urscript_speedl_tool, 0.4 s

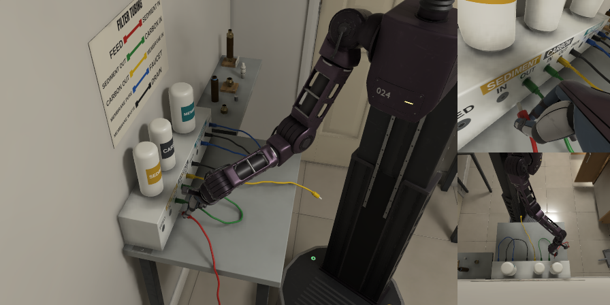R -118 953 794, -37 89 -27, -15 22 96, 0, tips 26 32 104, 13 49 107, 5 38 52, -8 36 47, -18 35 42. Base. Camera 1851, 0 67 75, 100 0 0

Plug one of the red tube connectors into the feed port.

speedl(in_tool([0.000, 0.000, 0.000, 0.00, 0.00, 0.00]), a=5)
rq_move(255)
set_thumb([0.002, 0.005, -0.002])
set_index([0.000, -0.003, -0.002])
set_middle([0.000, 0.000, 0.000])
set_ring([0.000, 0.000, 0.000])
set_little([0.000, 0.000, 0.000])
set_base([0.000, 0.000, 0.000])
